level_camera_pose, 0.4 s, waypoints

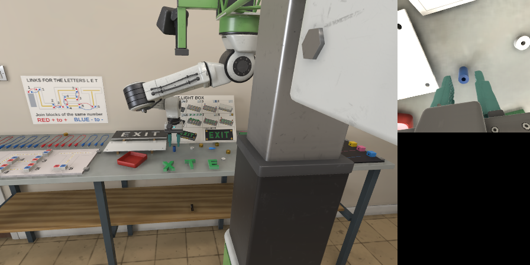R -125 491 1091, 0 100 0, 100 0 4, 35. Base. Camera 537, 1 36 93, 100 -2 0
R469623523500600500600500504035 B500500500

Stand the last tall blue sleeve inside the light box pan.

R469625523500600500600500504035
